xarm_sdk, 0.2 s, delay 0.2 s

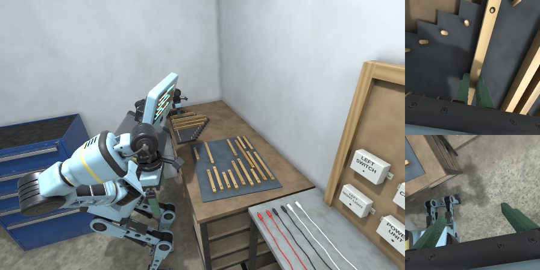R 272 -419 283, 0 0 -100, 0 -100 0, 110. L 230 757 30, 0 0 -100, 22 -97 0, 14. Base. Camera 429 -890 759, -1 87 -50, 100 -4 -8
right.set_servo_cartesian([271.6, -418.7, 283.4, -179.9, -0.1, -0.1])
right.set_gripper_position(850)
left.set_servo_cartesian([230.1, 756.9, 30.2, 179.8, -0.2, 12.9])
left.set_gripper_position(106)
base.move(0.0, 0.0, 0.0)

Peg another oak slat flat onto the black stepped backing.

right.set_servo_cartesian([271.6, -418.4, 283.5, -179.9, -0.1, -0.1])
left.set_servo_cartesian([231.0, 757.0, 30.1, 179.8, -0.3, 12.9])
left.set_gripper_position(222)
base.move(0.0, 0.1, 0.0)
